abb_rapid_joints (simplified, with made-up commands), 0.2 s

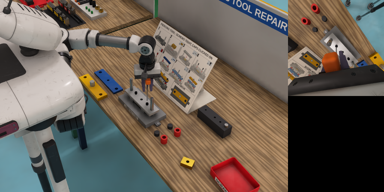R joints -74 105 82 120 73 89 -107, 642 81 163, 0 -1 -100, -87 49 -1, 21. Torso joints 664. Base. Camera -26 -871 1140, 42 62 -66, 82 -57 -1
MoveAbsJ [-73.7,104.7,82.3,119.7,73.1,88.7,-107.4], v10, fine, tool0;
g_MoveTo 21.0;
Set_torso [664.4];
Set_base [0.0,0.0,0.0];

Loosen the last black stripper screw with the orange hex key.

MoveAbsJ [-73.1,102.1,80.2,119.3,74.1,92.1,-78.1], v60, fine, tool0;
g_MoveTo 0.0;
